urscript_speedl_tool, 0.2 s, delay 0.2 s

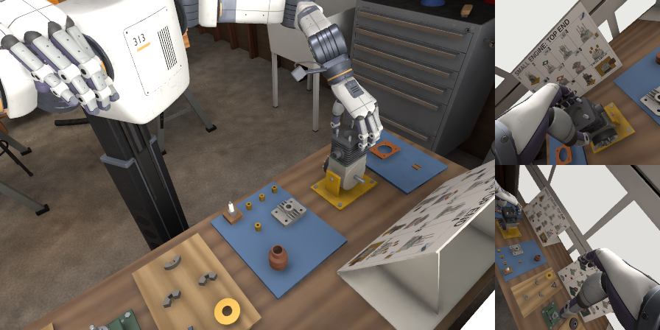R -240 174 363, 0 100 0, 91 0 -41, 96, tips 15 -12 123, 21 106 124, 4 106 125, -13 107 122, -28 104 102. L 197 491 620, 1 100 -1, -56 1 83, 71, tips 15 -4 124, 21 -90 126, 4 -90 126, -13 -90 122, -27 -90 109. Base. Camera 668, -7 67 74, 99 10 0

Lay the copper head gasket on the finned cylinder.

speedl(in_tool([0.000, 0.000, 0.000, 0.00, 0.00, 0.00]), a=5) # right
rq_move(0) # right
set_thumb([0.000, 0.000, 0.000]) # right
set_index([0.000, 0.000, 0.000]) # right
set_middle([0.000, 0.000, 0.000]) # right
set_ring([0.000, 0.000, 0.000]) # right
set_little([0.000, 0.000, 0.000]) # right
speedl(in_tool([-0.037, 0.002, -0.126, 0.00, 0.00, 0.02]), a=5) # left
rq_move(78) # left
set_thumb([0.000, 0.000, 0.000]) # left
set_index([0.000, 0.000, 0.000]) # left
set_middle([0.000, 0.006, 0.000]) # left
set_ring([0.000, 0.000, 0.000]) # left
set_little([0.000, 0.000, 0.000]) # left
set_base([0.000, 0.000, 0.00])
